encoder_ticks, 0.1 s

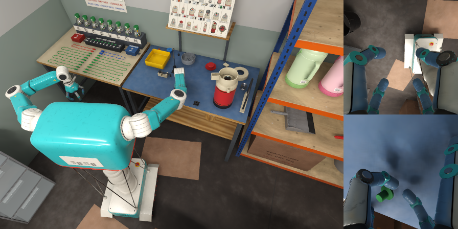R joints 57 42 -52 43 -110 79 -56, 570 -420 771, 0 -1 -100, -44 -90 1, 13, tips 0 -13 110, 86 0 117, 0 14 111, -80 0 120. L joints 54 63 -46 122 -97 100 20, 377 269 933, -1 0 -100, 70 -71 0, 64, tips 0 39 123, 39 0 123, 0 -39 123, -39 0 123. Torso joints 435. Base. Camera -473 -535 2019, 56 11 -82, 10 -99 -6
2695,2528,1459,2541,797,2942,1410,13,0,-13,110,86,0,117,0,14,111,-80,0,120,2658,2762,1524,3431,945,3183,2274,64,0,39,123,39,0,123,0,-39,123,-39,0,123,435,0,0,2048

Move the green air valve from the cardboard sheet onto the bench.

2702,2554,1462,2586,803,2968,1431,14,0,-14,111,89,0,115,0,14,111,-85,0,117,2658,2762,1524,3431,945,3183,2274,64,0,39,123,39,0,123,0,-39,123,-39,0,123,435,0,0,2048
